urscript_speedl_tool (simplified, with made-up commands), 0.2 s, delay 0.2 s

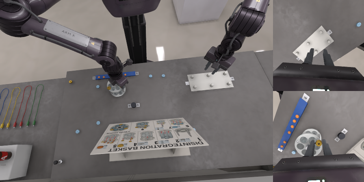R -148 690 335, 0 100 0, 69 0 -72, 25. L 328 634 377, 0 100 0, -74 0 67, 30. Base. Camera 790, -8 92 39, 100 9 0

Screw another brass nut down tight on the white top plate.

right: speedl(in_tool([-0.001, 0.000, 0.004, 0.00, 0.00, -0.15]), a=5)
right: rq_move(223)
left: speedl(in_tool([0.000, 0.000, 0.000, 0.00, 0.00, 0.00]), a=5)
left: rq_move(186)
set_base([0.000, 0.000, 0.00])
